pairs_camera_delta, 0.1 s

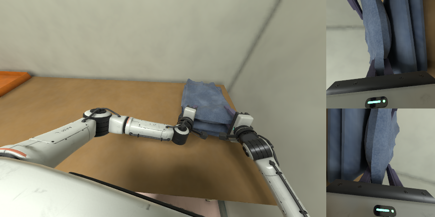R 338 19 590, 11 -45 89, 4 -89 -45, 44. L 182 1 624, 46 -38 80, -10 88 47, 15. Base. Head 15 48. Camera 1344, 0 -67 -74

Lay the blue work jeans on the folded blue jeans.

R: position x=-3 y=+18 z=-17 rotation rx=+0.1 ry=+0.0 rz=+0.0 grip=-1 | L: position x=+0 y=+0 z=-1 rotation rx=+0.0 ry=+0.0 rz=-0.1 grip=-7 | head pan=-0.1 tilt=+0.0
